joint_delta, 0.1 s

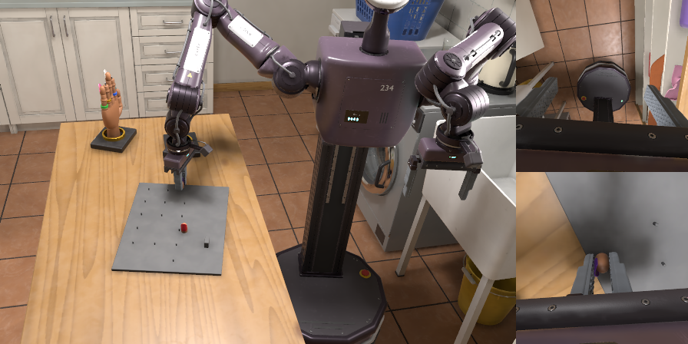R joints 36 132 -71 124 -51 14 20, 193 -530 906, 0 1 -100, 96 -29 0, 18. L joints 143 -1 -134 68 -77 64 143, 538 61 1184, 0 0 -100, 0 -100 0, 110. Torso joints 705. Base. Camera 1379 -353 1829, -81 3 -59, 0 100 6

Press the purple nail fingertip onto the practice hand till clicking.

R496526529493481538461482 L500501500501500500500500 B500500500
